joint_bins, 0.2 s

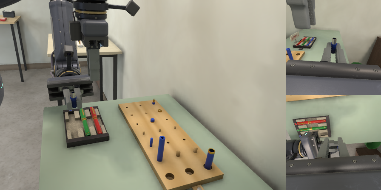R joints -3 22 9 108 -28 57 28, 420 -180 200, 0 0 -100, 0 -100 0, 22. L joints -15 73 5 106 107 65 -3, 371 -197 135, 0 -100 0, -100 0 -3, 10. Torso joints 542. Base. Camera 347 -657 374, 35 83 -43, 93 -36 6

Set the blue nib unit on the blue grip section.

125 155 126 98 126 132 128 51 125 127 125 129 130 130 90 0 128 128 128 128
